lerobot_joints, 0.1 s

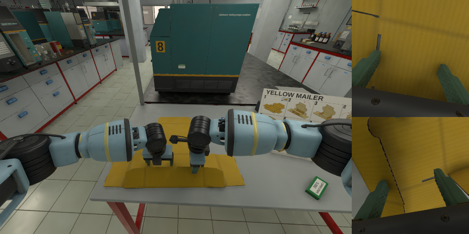R joints 105 22 -100 95 75 -76 -14, 506 -64 908, 18 0 -98, 98 0 18, 72. L joints 96 23 -94 91 67 -77 72, 525 80 867, 20 0 -98, 1 -100 0, 90. Torso joints 461. Base. Camera 162 2 1393, 80 2 -60, 2 -100 0
{"right_j1.pos": 105.5, "right_j2.pos": 21.7, "right_j3.pos": -99.7, "right_j4.pos": 95.5, "right_j5.pos": 75.1, "right_j6.pos": -76.4, "right_j7.pos": -13.6, "right_grip.pos": 65, "left_j1.pos": 96.2, "left_j2.pos": 22.7, "left_j3.pos": -94.1, "left_j4.pos": 90.8, "left_j5.pos": 66.5, "left_j6.pos": -77.4, "left_j7.pos": 71.9, "left_grip.pos": 82, "t1.pos": 461.3, "forward.pos": 0.0, "left.pos": 0.0, "turn_left.pos": 0.0}

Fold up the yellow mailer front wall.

{"right_j1.pos": 107.9, "right_j2.pos": 23.0, "right_j3.pos": -98.8, "right_j4.pos": 98.9, "right_j5.pos": 75.1, "right_j6.pos": -77.9, "right_j7.pos": -11.1, "right_grip.pos": 56, "left_j1.pos": 95.3, "left_j2.pos": 22.7, "left_j3.pos": -94.7, "left_j4.pos": 90.2, "left_j5.pos": 66.2, "left_j6.pos": -76.4, "left_j7.pos": 71.1, "left_grip.pos": 82, "t1.pos": 460.2, "forward.pos": 0.1, "left.pos": 0.0, "turn_left.pos": 0.0}
